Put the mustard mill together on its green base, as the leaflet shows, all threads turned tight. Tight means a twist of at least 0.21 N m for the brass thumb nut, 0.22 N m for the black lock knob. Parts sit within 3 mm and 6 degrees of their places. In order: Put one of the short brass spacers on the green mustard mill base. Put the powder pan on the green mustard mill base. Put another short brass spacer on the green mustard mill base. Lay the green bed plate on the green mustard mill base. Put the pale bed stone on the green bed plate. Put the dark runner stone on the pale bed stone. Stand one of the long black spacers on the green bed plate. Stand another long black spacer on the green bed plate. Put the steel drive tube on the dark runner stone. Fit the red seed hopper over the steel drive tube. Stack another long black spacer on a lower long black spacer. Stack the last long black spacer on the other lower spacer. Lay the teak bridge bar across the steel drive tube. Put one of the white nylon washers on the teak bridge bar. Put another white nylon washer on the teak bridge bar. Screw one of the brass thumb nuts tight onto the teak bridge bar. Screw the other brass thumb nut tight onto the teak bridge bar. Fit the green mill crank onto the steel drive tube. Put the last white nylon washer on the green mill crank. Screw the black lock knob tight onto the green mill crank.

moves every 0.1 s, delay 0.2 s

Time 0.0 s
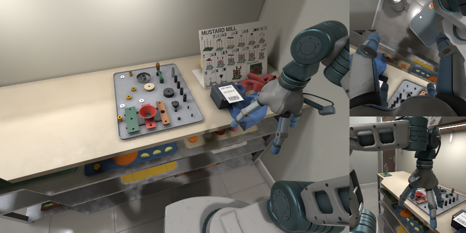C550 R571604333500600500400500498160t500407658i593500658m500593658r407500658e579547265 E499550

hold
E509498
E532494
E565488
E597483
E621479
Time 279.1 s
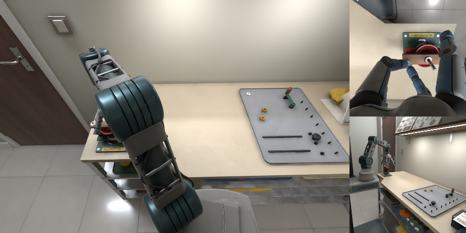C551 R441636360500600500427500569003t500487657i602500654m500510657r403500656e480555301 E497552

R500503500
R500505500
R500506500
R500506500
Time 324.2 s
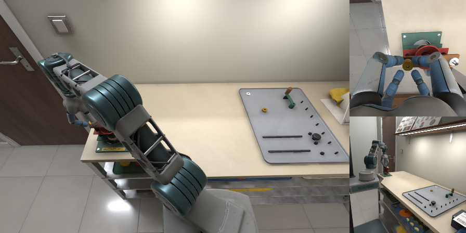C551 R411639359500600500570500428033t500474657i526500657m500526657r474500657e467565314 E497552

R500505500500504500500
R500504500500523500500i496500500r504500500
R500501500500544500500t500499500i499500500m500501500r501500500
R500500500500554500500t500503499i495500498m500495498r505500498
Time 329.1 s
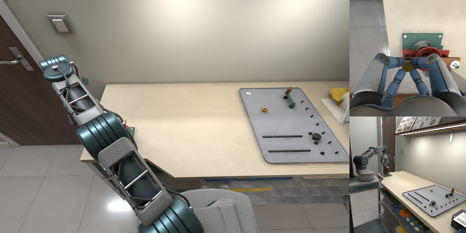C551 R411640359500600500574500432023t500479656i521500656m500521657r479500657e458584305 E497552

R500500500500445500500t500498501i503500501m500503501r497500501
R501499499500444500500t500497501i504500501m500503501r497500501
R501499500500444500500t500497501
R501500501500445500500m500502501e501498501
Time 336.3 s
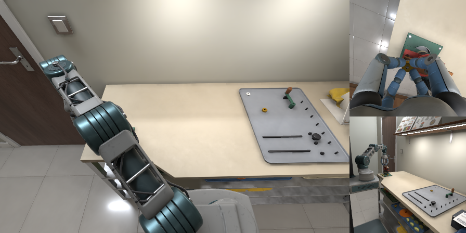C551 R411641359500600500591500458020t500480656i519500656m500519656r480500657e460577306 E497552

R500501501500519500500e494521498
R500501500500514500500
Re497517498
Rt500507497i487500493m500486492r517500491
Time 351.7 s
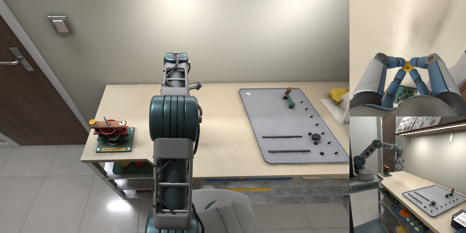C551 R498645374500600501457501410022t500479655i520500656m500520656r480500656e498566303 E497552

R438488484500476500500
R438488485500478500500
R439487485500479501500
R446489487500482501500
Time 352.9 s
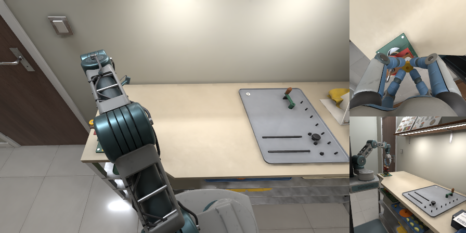C551 R442637360500600500525500403022t500479655i520500656m500520656r480500656e476567296 E497552

R500501500
R500503500
R500505500
R501506500
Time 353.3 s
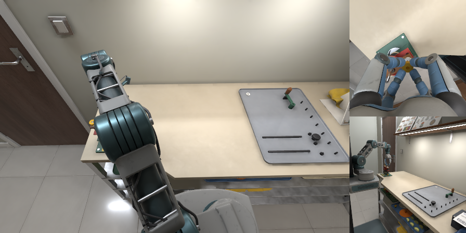C551 R442637360500600500525500403022t500479655i520500656m500520656r480500656e476567296 E497552

R501506500
R500505500
R500504500
hold
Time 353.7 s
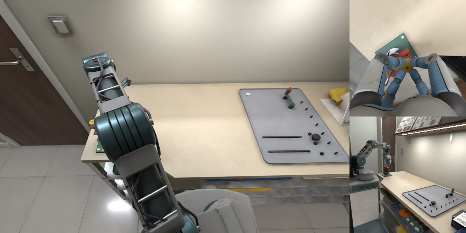C551 R442640360500600500525500403021t500479655i520500656m500520656r480500656e476568297 E497552

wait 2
R500501500m500486494r515500493
R500502500500504500500
R501502500500522500500t500507497i486500493m500487494r514500493
R501500501500543500500
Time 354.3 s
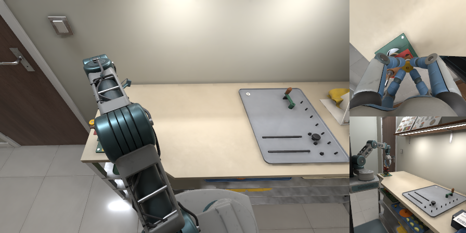C551 R442640359500600500525500403022t500479655i520500656m500520656r480500656e476568297 E497552

R501500501500553500500
R501500501500555500500e500502501
R501500501500555500500
R501500500500555500500
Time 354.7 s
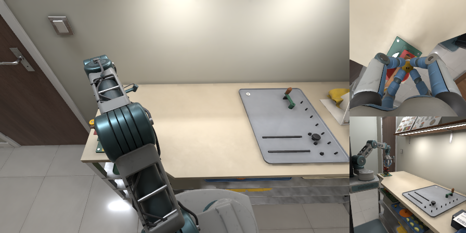C551 R442641359500600500473500404022t500479655i520500656m500520656r480500656e476567297 E497552

R501500500500555500500
R501500500500555500500
R501500500500555500500
R501500500500555500500
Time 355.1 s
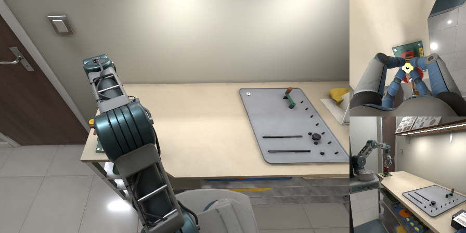C551 R442640359500600500411500454022t500479655i520500656m500520656r480500656e476567296 E497552

R501500500499555500500
R501500500499554500500e500504501
R501500500500554500500
R501500500500555500500
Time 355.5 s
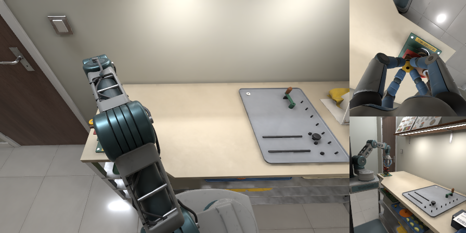C551 R442640360500600500406500534022t500479655i520500656m500520656r480500656e476566297 E497552

R501500500500555500500
R501500500500555500500e500503499
R500500500500555500500
R500500500500555500500
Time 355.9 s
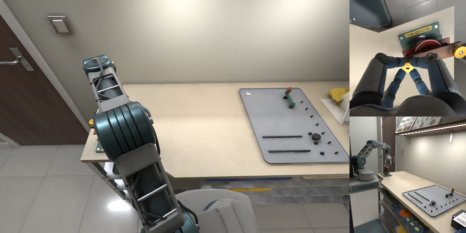C551 R442640359500600500460500592022t500479655i520500656m500520656r480500656e476567296 E497552

R500500500500554500500
R500500500500554500500
R500500500500555501500
R500500500500555501500
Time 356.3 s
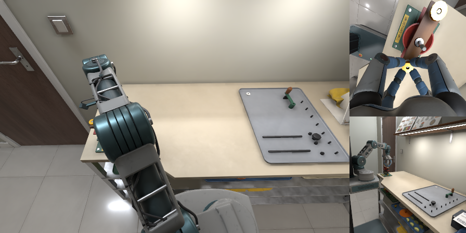C551 R442640360500600500540500592022t500479655i520500656m500520656r480500656e476567297 E497552

R500500500500554500500
R500500501500554500500
R500500501500555500500
R500500500500555500500e500503499
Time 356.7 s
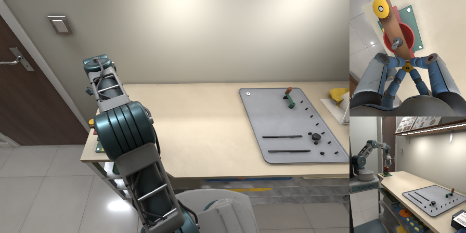C551 R442640359500600500594500534022t500479655i520500656m500520656r480500656e476567297 E497552

R500500501500555500500
R500500501501551500500
R500500501500532500500
R500500501500512500500
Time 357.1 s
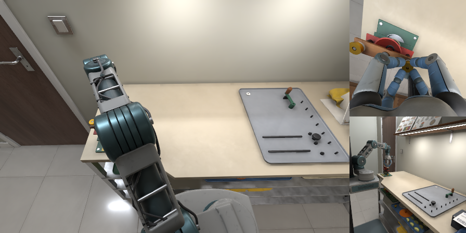C551 R442641360500600500589500454022t500479655i520500656m500520656r480500656e476567297 E497552

hold
hold
R500498501t500505498i490500495m499490495r510500495
R500495501500496500500t500502500i497500499m500497499r504500499
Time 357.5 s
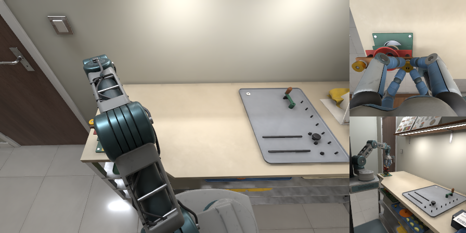C551 R442641360500600500572500430022t500479655i520500656m500520656r480500656e476567297 E497552

R500495501500477500500t500499500i501500500m500501500r499500500e500502499
R501496500500456500500t500498500i502500500m500502500r498500500
R501497500500445500500r499500499
R500500500500444500500
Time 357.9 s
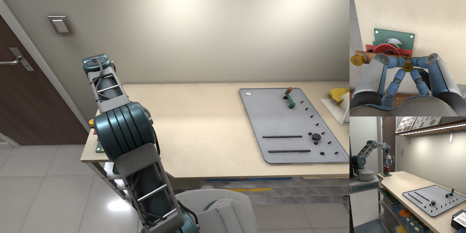C551 R442640360500600500586500449025t500478656i522500657m500522657r478500657e476567297 E497552

R500500500500444501500e501501501
R500500499500444500500t500501500
R501500500500444500500
R500500501500445500500
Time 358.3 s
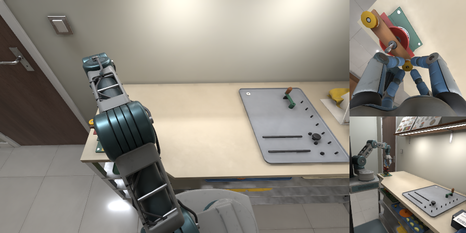C551 R442639360500600500596500529027t500477656i523500657m500522657r477500656e476566297 E497552

R500501500500445500500t500499500i502500500m500502500r498500500
R500500500500444500500e500501500
R500500500500444500500
R501500500500445500500
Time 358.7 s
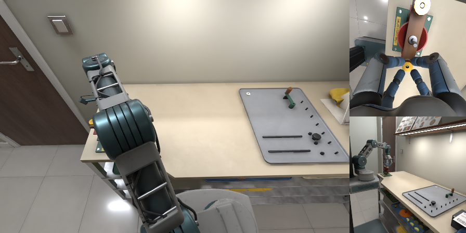C551 R442639360500600500543500590027t500477656i524500657m500523657r477500656e476565297 E497552

R501499500500445500500t500499500m500501500r499500500
R500500500500444499500t500498501i501500501m500502501r499500501e498501500
R500500500500444499500t500498501r499500501
R500500499500444500500t500498501r499500501
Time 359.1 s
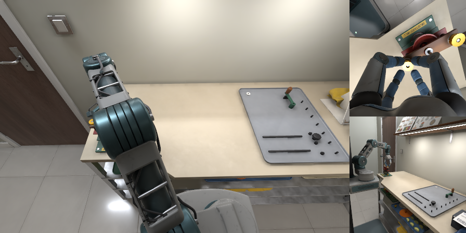C551 R442639360500600500462500592030t500476656i525500657m500525657r475500656e477564297 E497552

R500500500500445500500i501500500
R500500500500445500500e499501502
R500499500500444500500
R500499500500444500500
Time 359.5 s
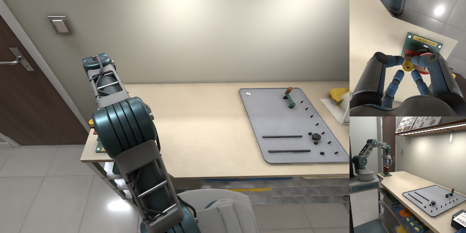C551 R442639360500600500406500534033t500474657i526500657m500526658r474500657e477564297 E497552

R500500500500445500500
R500500500500445500500e500499500
R500500500500444500500
R500500500501444500500
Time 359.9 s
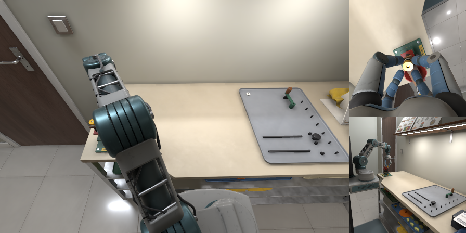C551 R442639359500600500412499453033t500474657i526500657m500526658r474500657e477563297 E497552

R500501500501445500500e499500499
R500500500500445500500
R501499499500444500500
R501500501500448500500
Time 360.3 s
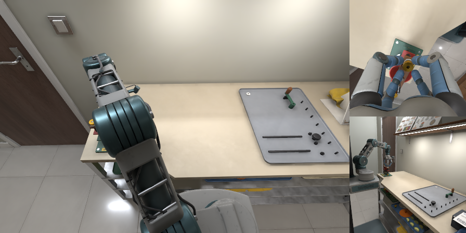C551 R442640360500600500475500403033t500474657i526500657m500526658r474500657e477563297 E497552

R500500500500467500500
hold
hold
hold
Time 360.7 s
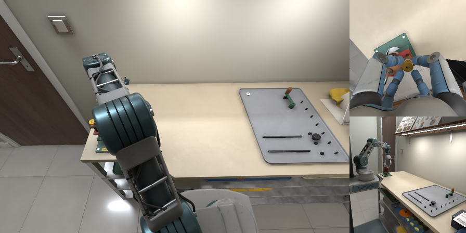C551 R442639360500600500535500406033t500474657i526500657m500526658r474500657e477562298 E497552

R500501500t500504500i495500500m500495500r505500500
R500502500500504500500
R501502500500523500500t500504500i495500500m500495500r505500500e500504498
R501501500500544500500t500501500i498500499m500497499r502500499
R500500500500554500500t500503498i494500496m500492496r507500496
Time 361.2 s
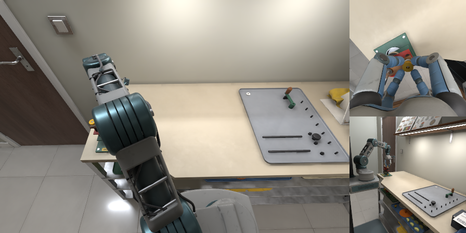C551 R442640360500600500532500405027t500477657i523500657m500523658r477500657e477562298 E497552

R500500500500555500500t500507496i488500494m500487493r513500493
R500500500500556500500t500508496i487500494m500485493r514500493e499503500
R500499501500556500500
R500499501500556500500i488500494m500487493
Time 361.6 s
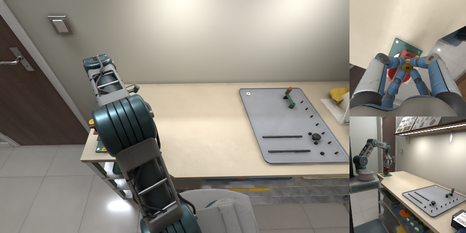C551 R442640359500600500462500408022t500479656i520500656m500520657r480500656e477563297 E497552

R501499501500556500500e500502499
R501499501500555500500
R501499500500555500500
R501499501500556500500e499504500
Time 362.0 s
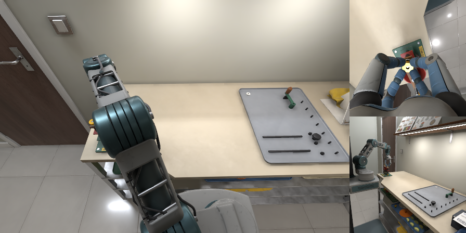C551 R442640359500600500406500467021t500480656i520500656m500520656r480500656e477564297 E497552

R501499500500556500500
R501499500500556500500
R501499500500556500500
R501499500500556500500
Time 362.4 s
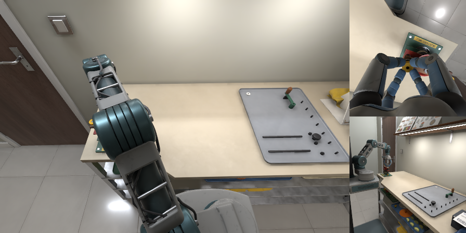C551 R442640360500600500412500547021t500480656i520500656m500520656r480500656e476565297 E497552

R501499500500556500500e500503499
R501499500500556500500
R501499500500555501500
R501499500500555501500
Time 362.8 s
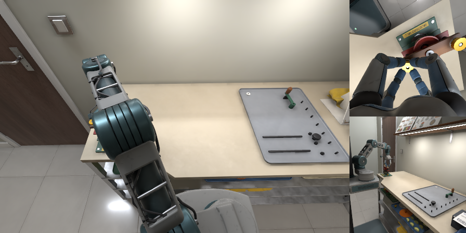C551 R442640359500600500476500597021t500480656i520500656m500520656r480500656e476565297 E497552

R501499500500556500500e500504499
R500499500500556500500
R501499500500556500500
R501499500500556500500
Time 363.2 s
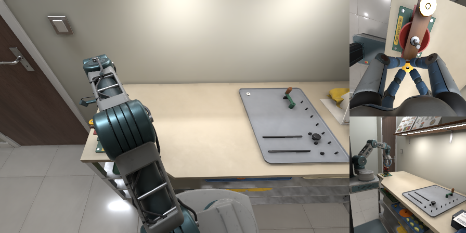C551 R442640359500600500555500583021t500480656i520500656m500520656r480500656e476566297 E497552

R500499500500556500500
R500499500500555500500e500502500
R500499500501555500500
R500499500501556500500
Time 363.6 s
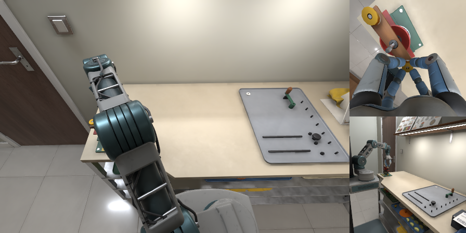C551 R442640360500600500599500515021t500480656i520500656m500520656r480500656e476566297 E497552

R500499500500552500500e500503499
R500499500500533500500
hold
hold
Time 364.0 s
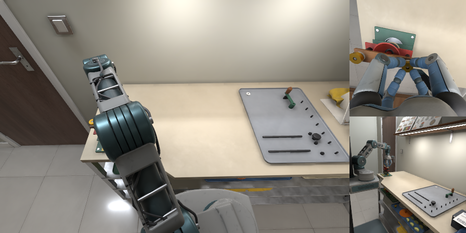C551 R442641359500600500579500439021t500480656i520500656m500520656r480500656e476567297 E497552

hold
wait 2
R500498501
hold
hold
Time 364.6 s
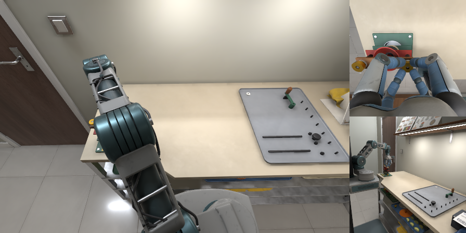C551 R442640359500600500572500431021t500480656i520500656m500520656r480500656e476567296 E497552

R500496500t500503498i494500497m500493497r507500497
R500493500500497500500t500499500i499500500m500499500r499500500
R500493500500477500500t500498500i502500500m500502500r498500500
R500496500500456500500t500497501i502500500r498500500
R501501500500446500500i503500500m500504500r497500500e500500501
R500501500500445500500t500497501i504500501m500504501r497500501
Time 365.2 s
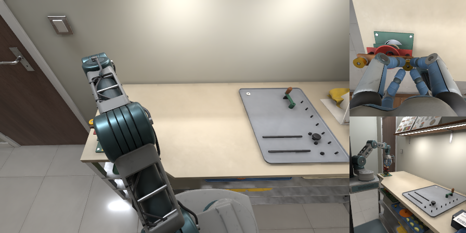C551 R441639360500600500581500442023t500479656i520500656m500520657r479500656e476567296 E497552

R500500499500444500500r497500501
R501500500500444500500t500498501i503500501m500502501
R501500501499444500500e501502501
R500499500500445500500m500502500r499500500
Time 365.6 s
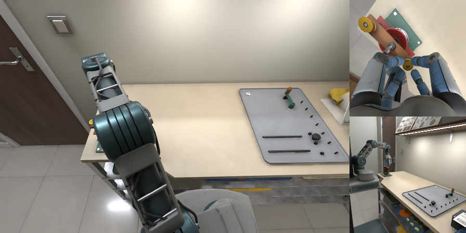C551 R441639360500600500598500519030t500475657i524500657m500524657r476500657e476566297 E497552

R500500500500445500500t500499500r499500500
R500500500500444500500m500501500
R500500501500444500500
R500500500500445500500e500501500
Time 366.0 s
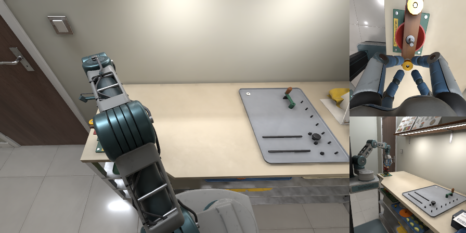C551 R442639360500600500552500585033t500474658i526500657m500526657r474500657e476566297 E497552

R500500499500445500500
R500500500500444500500
R500500500500444499500
R500500500500445499500e498500500
